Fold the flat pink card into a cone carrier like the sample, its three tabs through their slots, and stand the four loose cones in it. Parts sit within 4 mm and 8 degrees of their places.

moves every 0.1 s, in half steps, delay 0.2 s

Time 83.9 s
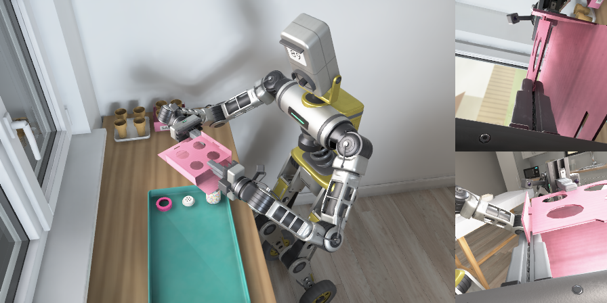C540 R481716517570501428428500430001e486750603 L484711486430500572498600498001e577758451

L507498505
hold
hold
R498500500500502498513
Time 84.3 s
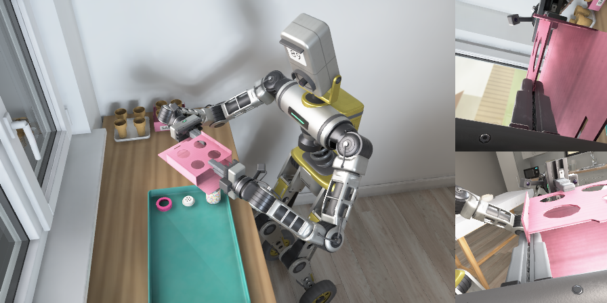C540 R481715517570501428428500430001e486750603 L485711486430500572499600500001e578758451

hold
hold
R495500507
R482500517 L500498500
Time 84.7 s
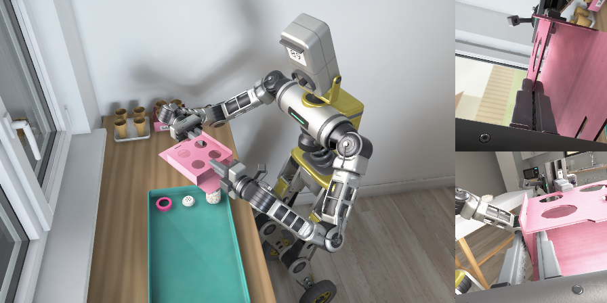C540 R480715518569500428428500431013e486750603 L485711487431500572499600500001e578758451

R465500536 L500498500500500498500
R450500552
R443502560
R442506554 L500500500500498500500
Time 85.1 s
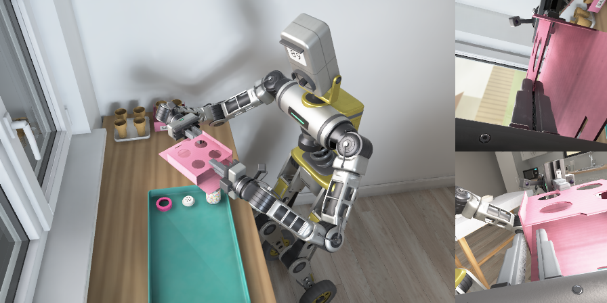C540 R477715521569500428428500431013e485749605 L485711486431500572500600500001e578758451

R446522531500498502500 L500500500
R453540499
R465544481500500502500
R475534482
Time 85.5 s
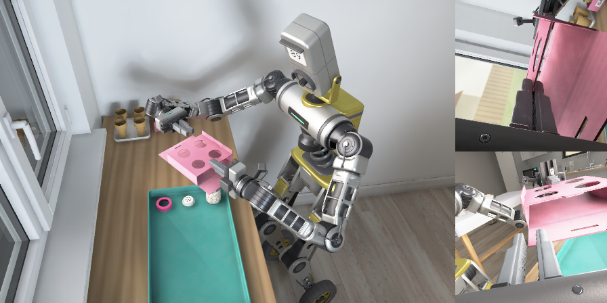C540 R464718532569500428428500431013e483745607 L485711487430500572500600499001e578758451

R495516481
R516500473
R522492474500500502500
R514488486
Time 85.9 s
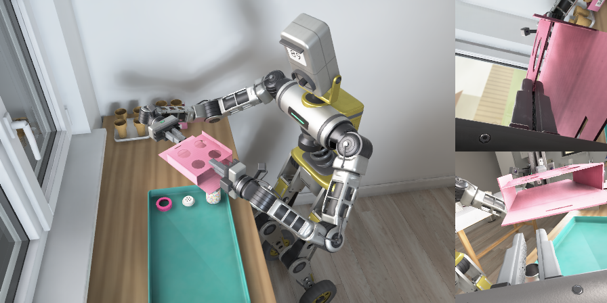C540 R459724528569501428428499431013e482743601 L485711487430500572500600499001e578758451

R505480495505500503500
R504468497509500507500
R509458493512500510500
R514456486512500512500
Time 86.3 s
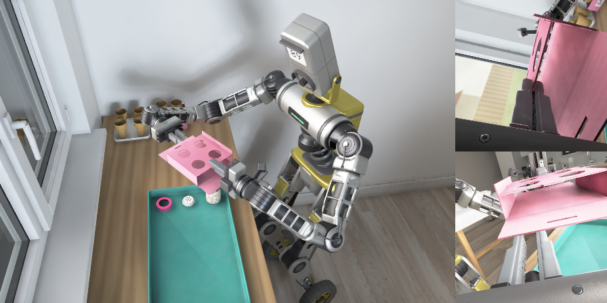C540 R462722524570503428428499430013e482743601 L485711486430500572500600500001e578758451

R517462481512500514500
R521472479512500514500
R521482480512500510500
R518490483509500507500
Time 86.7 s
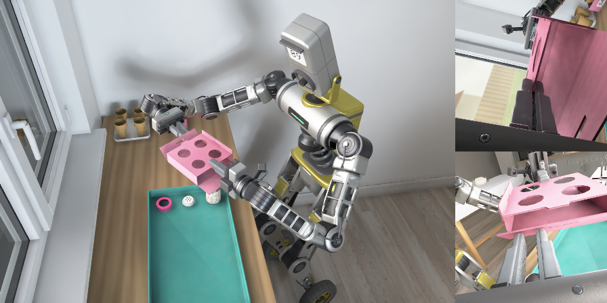C540 R465714522569516429428499430013e478737600 L485711486430499572499600500001e578758451

R512494486505500505500
R510498488
R511500490
R509500491
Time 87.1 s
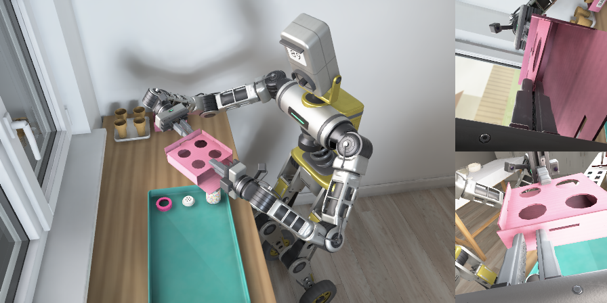C540 R468711518567525430428499430013e477734598 L485711486430500572500600500001e578758451

R505500493
hold
hold
R502498500
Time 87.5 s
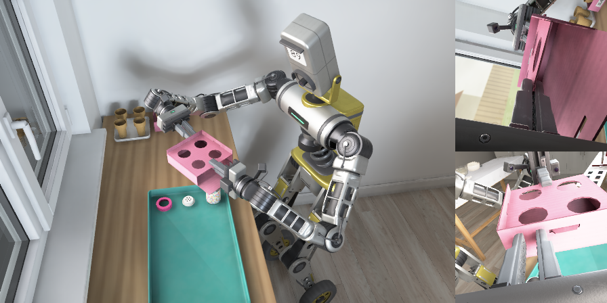C540 R470711517567525430428499430013e477734598 L486711486430500572500600500001e578758451

R497492505
R492484511502504500516
R490470512510524498500e498494527
R495458509518546499524
R507452503526564500500
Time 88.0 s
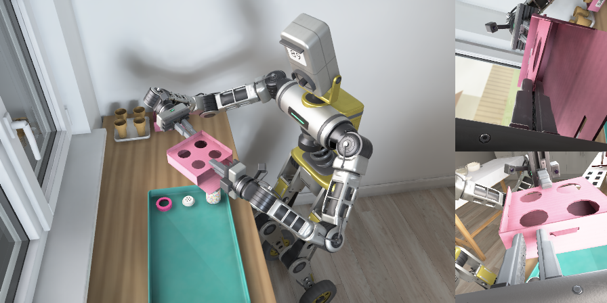C540 R469709518567525430428499431028e477733598 L485711486430500572500600500001e578758451

R515456496530576499519
R520470487532582497500
R524486482534582497516e491438520
R527500480534580497500 Le499502504
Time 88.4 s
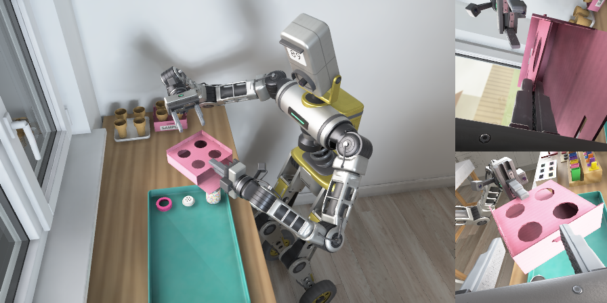C540 R471699518525542413403509477071e476725614 L485711487430500572500600500001e578758451

R529508479532580499516
R527514480532582499500
R529514481530578499507
R526510486522562499500e505418414
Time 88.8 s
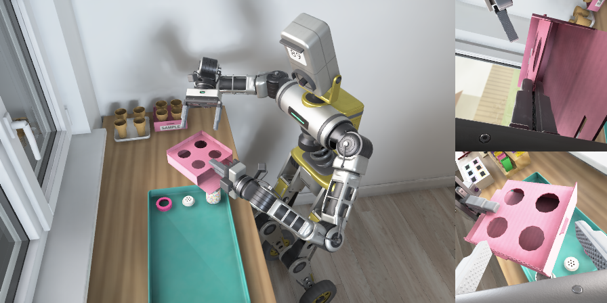C540 R476699514481561423405509530103e474713609 L485711487430500572500600500001e578758451

R517506491514542500500e510436446
R506504499508522499500e508462474
R502502500
L500500500
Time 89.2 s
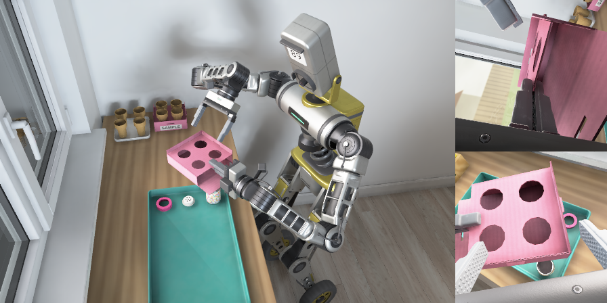C540 R481701511451572450429500570110e474696592 L485711486430500572500600500001e578758451

hold
R500502500
R495510497
R491520493e500498510
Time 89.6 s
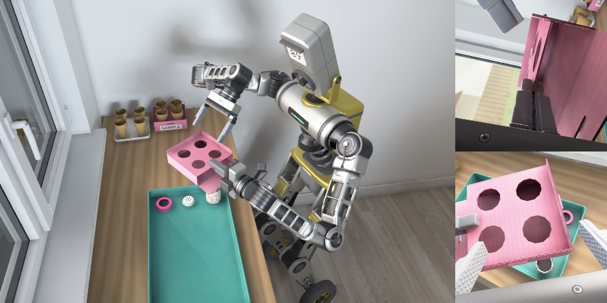C540 R481701511450573453431500572110e474694591 L485711487430500572500600500001e578758451

R486534488502498498500e500496514
R481542485
R477544479
R476540477
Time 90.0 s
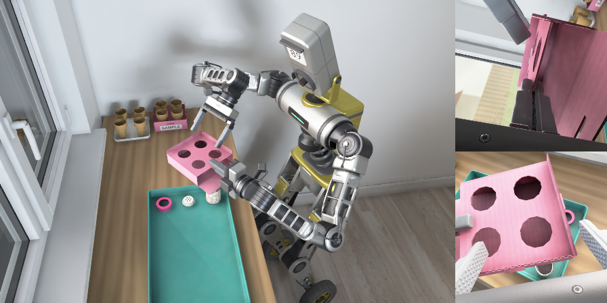C540 R479707509451574453430500572110e474695593 L486711487430500572500600500001e578758451

R481530481
R488518488
R493508495
R498504498
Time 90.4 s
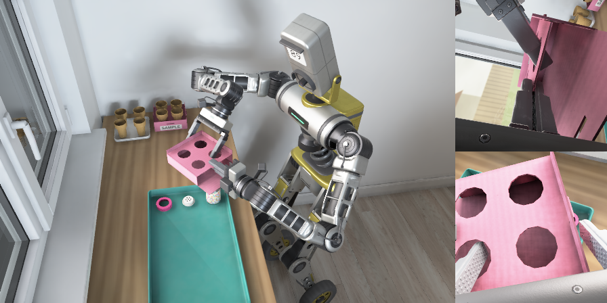C540 R474715504451574453430500572110e474700592 L485711486430500572500600500001e578758451

hold
R500500500500500500495
hold
R500498500500500500495
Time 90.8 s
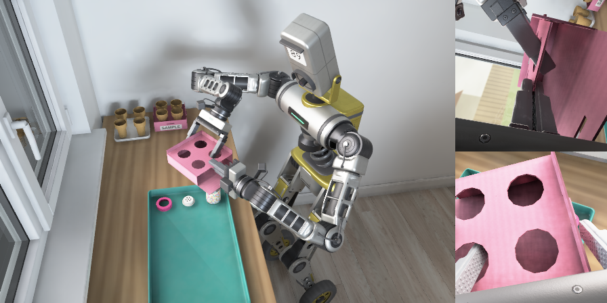C540 R474715504451574453430500572105e474700592 L485711486430500572500600500001e578758451

hold
R500500500500500500495
hold
R500500500500500500495
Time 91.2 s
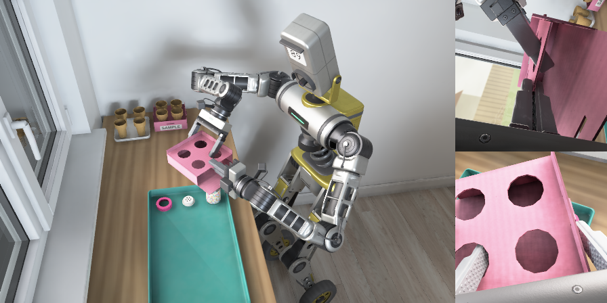C540 R474715504452574453430500571095e474700592 L485711487430500572500600500001e578758451

hold
hold
hold
R500500500500500500495 L500500500500500500513
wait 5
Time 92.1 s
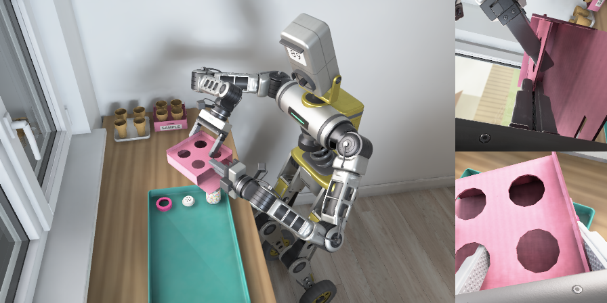C540 R474715504452574453430500572093e474700592 L485711487430500572500600500001e578758451

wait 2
L507500493
L519500481
R500500500 L538500460
L559500440
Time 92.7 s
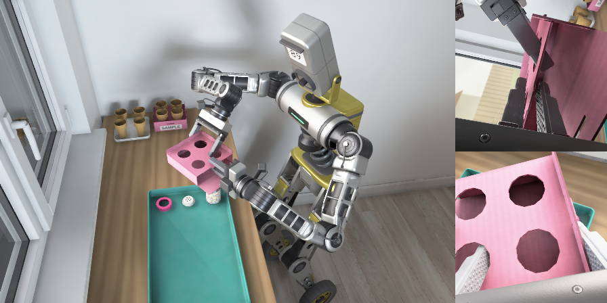C540 R474715504452574453430500572093e474700592 L486711486430500572500600500014e578758451

L565508439
L560524458
L550546484
L540564510502500498500
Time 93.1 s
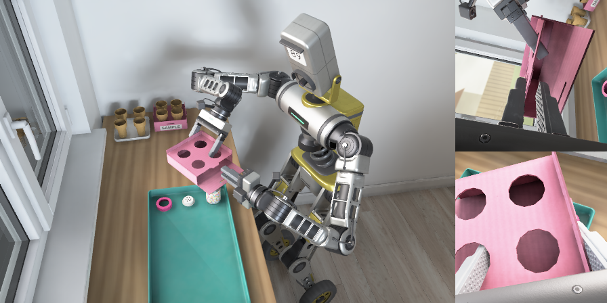C540 R474715504452574453430500571093e474700592 L497711475430500571500600500014e588759448

L528564522
L519548519
L503526520
L484504527
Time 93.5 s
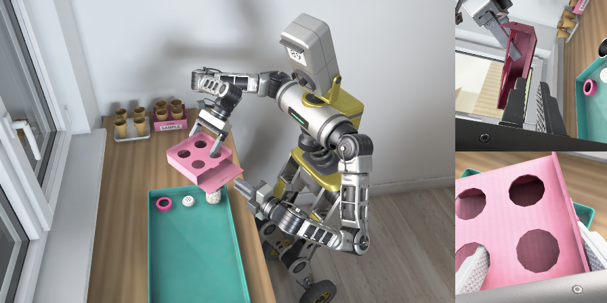C540 R474715504452574453430500571093e474700592 L506723475430500571501600500014e601765453

L478492526
L486488514498500498500
L495482505495500495500
L496468503493500491500
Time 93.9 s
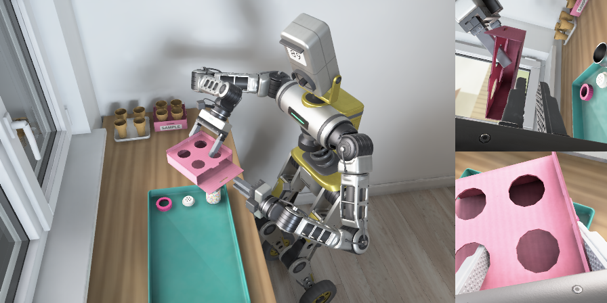C540 R474715504452574453430500572093e474700592 L504725480430500571501600500014e600766455

L493460505490500489500
L487456510488500490500
L484462517488500488500
L481470521488500488500
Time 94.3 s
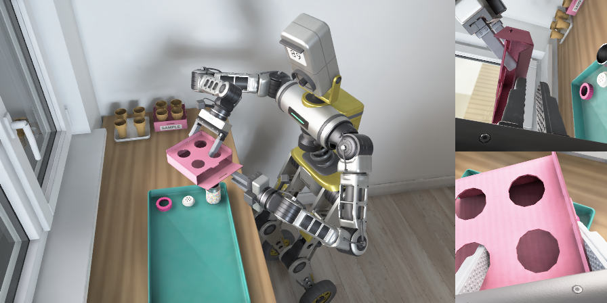C540 R474715504452574452430501572093e474700592 L503719481430508571507600495014e596761449

L481480519488500490500
L482488517491500491500
L486494512495500495500
L490496512
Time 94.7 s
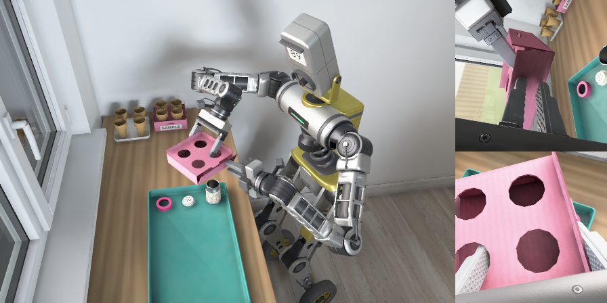C540 R474715504452574452430501572093e474700592 L499713485432521570515598486014e588752442

L491498509
L491498509
L493500507
hold
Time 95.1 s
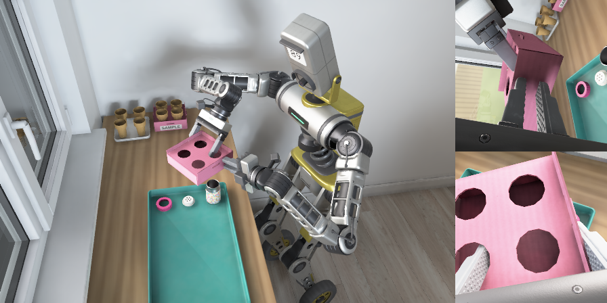C540 R474715504452574453430500571093e474700592 L496712488432524569518597483014e584750442

hold
L511496490
R500502500 L525492476e517500495
R488506512 L537490452502498498500
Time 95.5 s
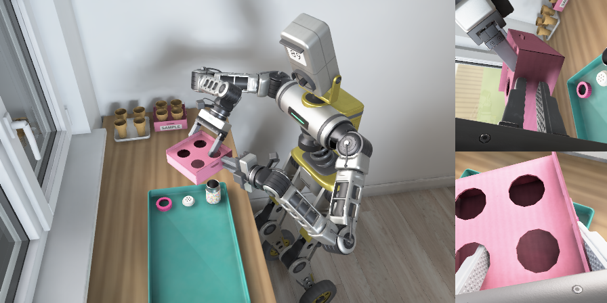C540 R474715504452574453430500572093e474700592 L496712488432524569518597484014e583750442

R474512528 L541494437505494495508
R451522550 L524502435521480480500
R436532567 L505514443539464466515
R425536577500498500500 L490524447546456460500
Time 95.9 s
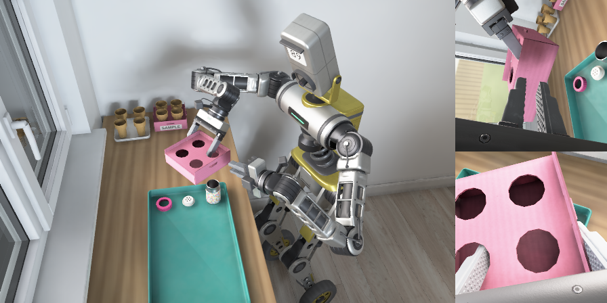C540 R471717507452574453430500572093e473701596 L503710479431524568519597486014e590749440

R425536579 L483530446548454460507
R425536579 L481532444548454458500
R425538579 L481534442548454458507
R425538579 L483534444548454460500e515488494
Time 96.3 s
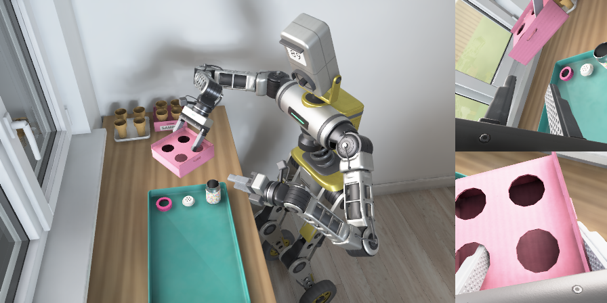C540 R456724522452574452429500571093e475709616 L502715467419524554543587525036e601749438

R425536577498498500500 L485536444548454460507e507490495
R425536577 L485536444548454458500
R425536579 L485536444548454458507
R425538579500500502500 L487536445548454458500
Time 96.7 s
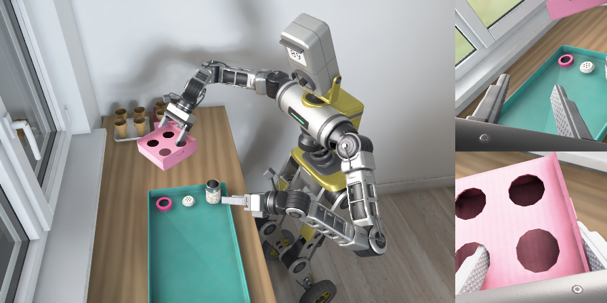C540 R440732539452573452429500570093e481713633 L498722455413534535549555568050e605746437

R425536577e524496535 L488534449544456461503
R425536577e518500524 L492526461536466470500
R427536576500498500500e513504516 L496518474523478480500
R431544574 L498510488513488490500
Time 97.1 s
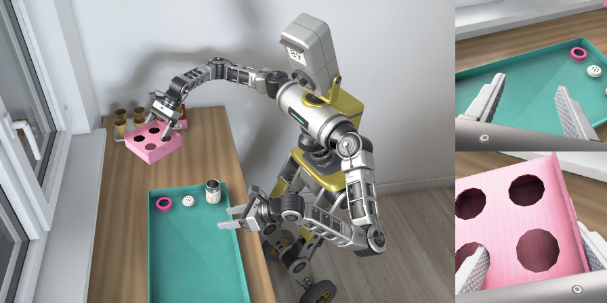C540 R424740555452573451428500570093e487714642 L496730443416551521532513594060e602742435

R436546567 L497502496
R453558550
R469566533500500502500
R484578517
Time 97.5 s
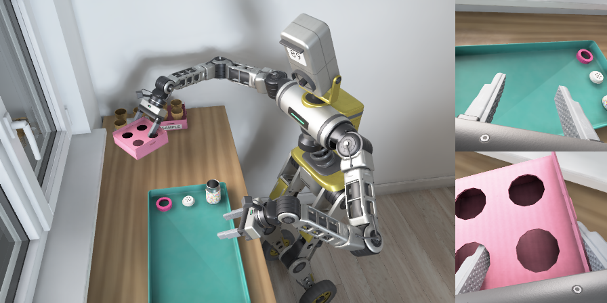C540 R407750572453573450428500569093e489716645 L495732439419556519522499598060e599741434

R493584505
R498588500
R500586502
R502566500
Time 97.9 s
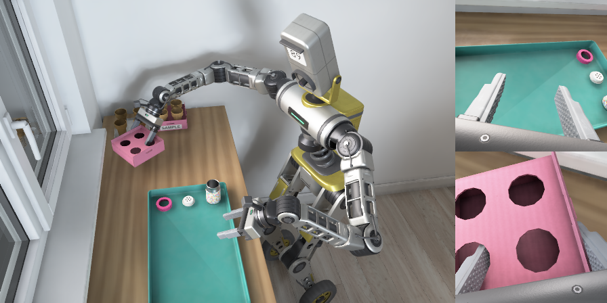C540 R404765576452573450428500569093e489720644 L495732440419556519522500598060e599741434

R502542500
R500522500
R500510500
R500504500
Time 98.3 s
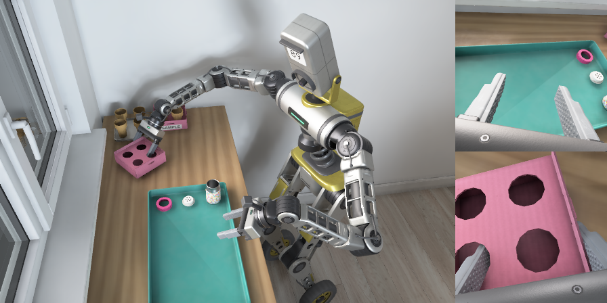C540 R404779576452573451428500569093e489725642 L495732440419556519522500598060e599741434

hold
hold
R500504500500500500517
hold
L500500500
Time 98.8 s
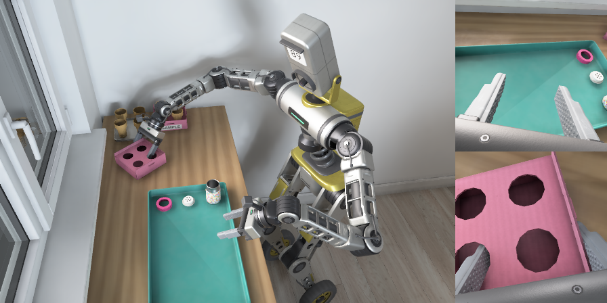C540 R404780576452573451428500569093e489725642 L495732440419556519522500598060e599741434

hold
R505492503
R510484511
R519468519
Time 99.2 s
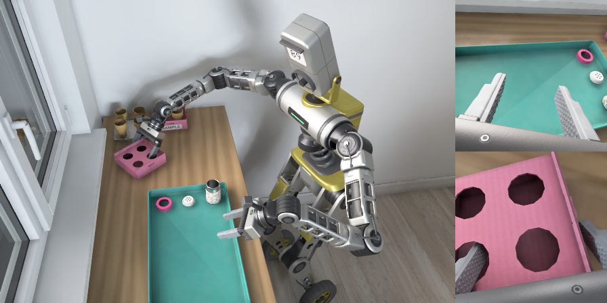C540 R404781576452573450428500569110e489726642 L495732440419556519522500598060e599741434

R526448526
R527428530
R523414531
R512418539500512500490
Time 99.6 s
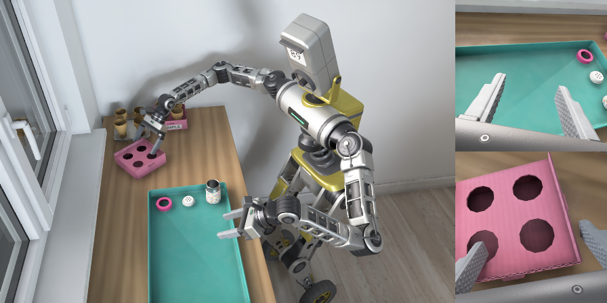C540 R408772580452573451428499569110e492722647 L495732440419556519522500598060e599741434

R498440555500534498500
R487460573500554498483
R481474586500564498500
R482484592500568498488
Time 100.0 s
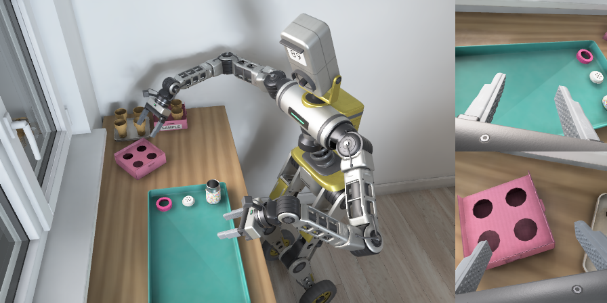C540 R410757591445573459440500580088e498715654 L495732439419556519522500598060e599741434

R482488592500570498500
R482498580502560498496
R481518560500542498500
R482532537500526498500
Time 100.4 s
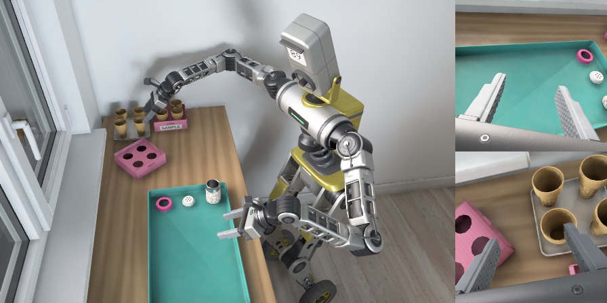C540 R406754610433574490486500599072e501712657 L495732440419556519522500598060e599741434

R486534516
R492524501
R498512500
hold
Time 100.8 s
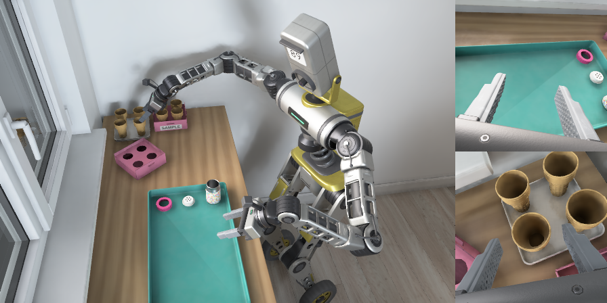C540 R402760616433574501502500600072e499714655 L495732440419556519522500598060e599741434

hold
R500500498
R496504499500500500497
R492512499
R486524498500500500497
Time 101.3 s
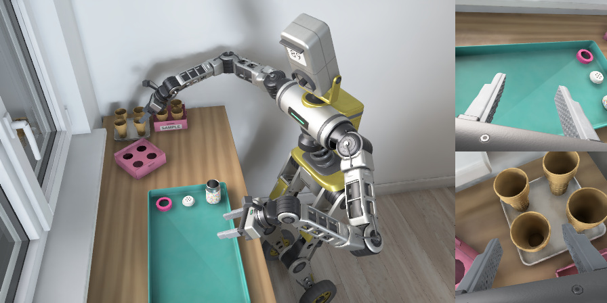C540 R402760616433574501502500600072e499714655 L495732440419556519522500598060e599741434

R478534499
R478534499e483506484
R482526499
R488514500
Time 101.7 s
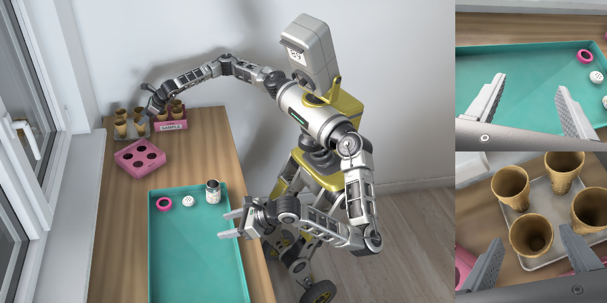C540 R399765616433575501502500600066e497716653 L495732440419556519522500598060e599741434

hold
R500502500500500500497
hold
hold
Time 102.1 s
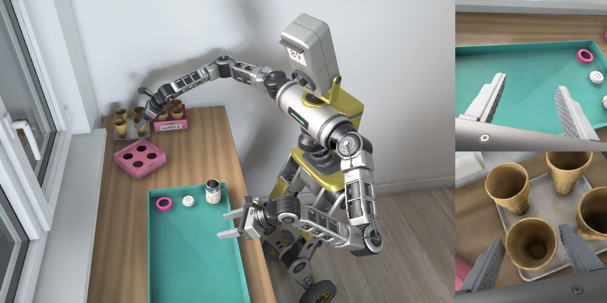C540 R396769616433575501502500600066e495717651 L495732440419556519522500598060e599741434

hold
hold
R500500500500500500497
hold
R500500500500500500497
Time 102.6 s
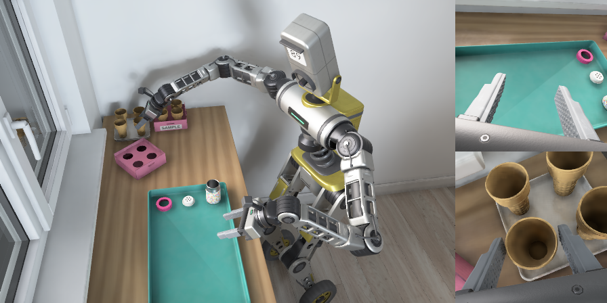C540 R397769616433574501502500600060e495717651 L495732440419556519522500598060e599741434

hold
R500500500500500500497
hold
R500500500500500500497
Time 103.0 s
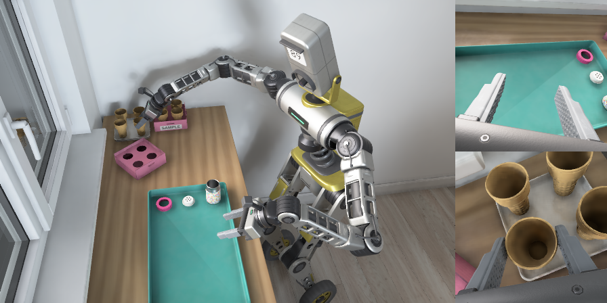C540 R397769616433574501502500600054e495717651 L495732440419556519522500598060e599741434

hold
R500490500
R500472500
R500442500
R500412500
R498404488
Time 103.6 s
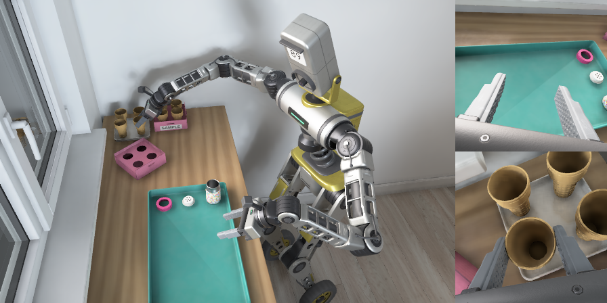C540 R397767616433574501502500600053e495716651 L495732440419556519522500598060e599741434

R497416470
R492446438500498500500
R489476405500496500500
R486496383500496500500
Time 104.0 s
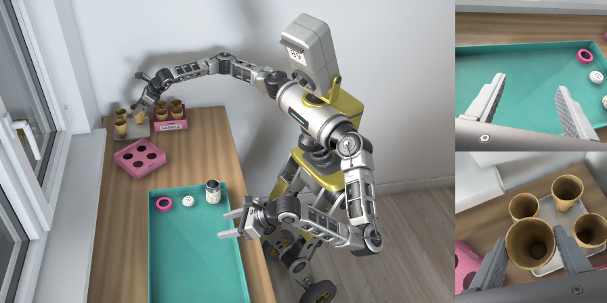C540 R396748613433575501502500600053e494714651 L495732440419556518522500598060e599741434

R485500379500496502500
R487504379500496502500
R489504380500496500500
R490516398500496500500
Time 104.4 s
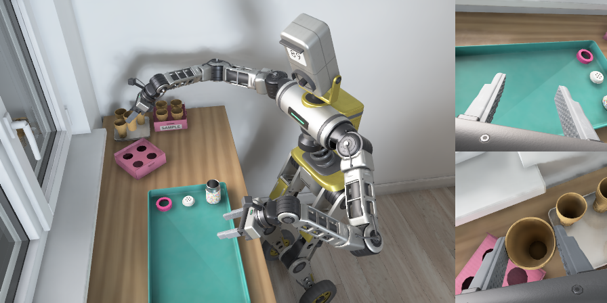C540 R394745590433574499498500600053e484716638 L495732439419556518522500598060e599741434

R493538430
R496550462
R500546486
R500530498
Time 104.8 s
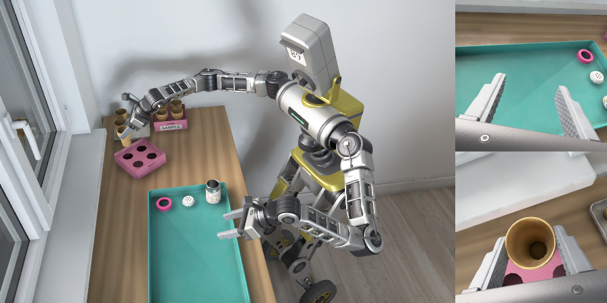C540 R392750568433574497496500600053e477720622 L495732439419556518522500598060e599741434

R500514502
hold
hold
R500508500
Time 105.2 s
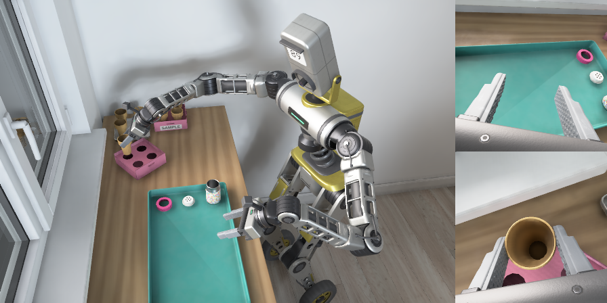C540 R392756567433574497496500600053e478722621 L495732440419556518522500598060e599741434

R500522500
R500540500
R502550500e505510503
R502550500
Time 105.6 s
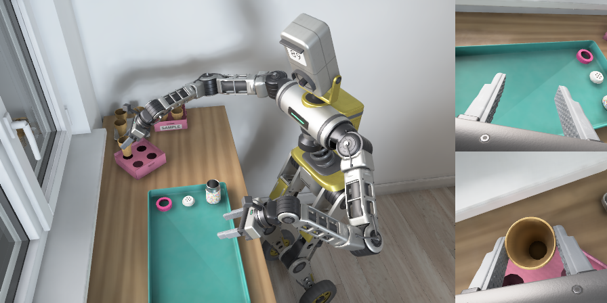C540 R392760567433574497496500600053e478723621 L495732440419556519522500598060e599741434

R500540502
R502528500
R500512500
R500504500
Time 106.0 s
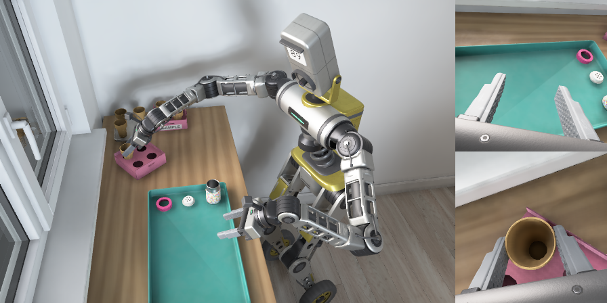C540 R392769567433574497496500600053e478726621 L495732440419556519522500598060e600741434

hold
hold
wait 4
R500500500500500500512
hold
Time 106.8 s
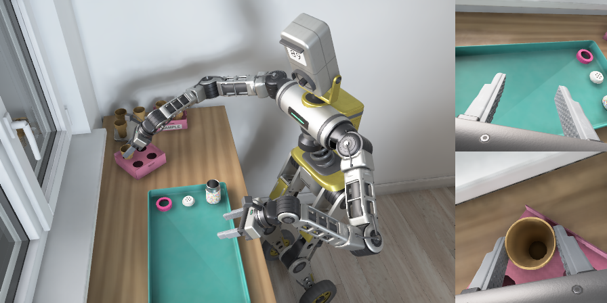C540 R392770567433574497496500600053e478726621 L495732440419556519522500598060e600741434

hold
hold
R502494500
R504482499
R508460501
